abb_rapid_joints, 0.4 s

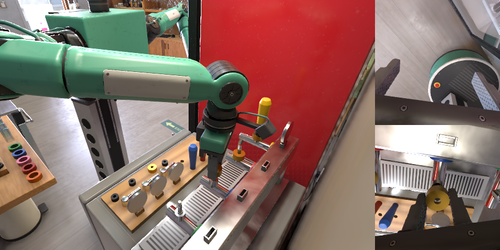R joints 106 43 -112 83 -77 82 -149, 670 -307 1080, -1 0 -100, 10 -100 0, 33. L joints 39 101 -91 130 -122 46 -109, 245 481 832, 1 -1 -100, 48 -88 1, 110. Torso joints 701. Base. Camera 780 -649 1431, -39 74 -55, 88 47 -1
T_ROB_R: MoveAbsJ [106.4,43.3,-111.6,83.3,-76.8,82.0,-148.7], vmax, fine, tool0;
T_ROB_R: g_MoveTo 33.1;
T_ROB_L: MoveAbsJ [39.4,100.5,-91.4,130.0,-122.5,46.2,-108.7], vmax, fine, tool0;
T_ROB_L: g_MoveTo 110.0;
Set_torso [701.3];
Set_base [0.0,0.0,0.0];

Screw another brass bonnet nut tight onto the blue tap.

T_ROB_R: MoveAbsJ [104.1,43.2,-112.5,83.5,-78.2,79.3,-148.4], vmax, fine, tool0;
T_ROB_R: g_MoveTo 0.4;
T_ROB_L: MoveAbsJ [39.4,100.5,-91.5,130.0,-122.6,46.1,-108.6], vmax, fine, tool0;
Set_base [0.1,-0.1,0.0];
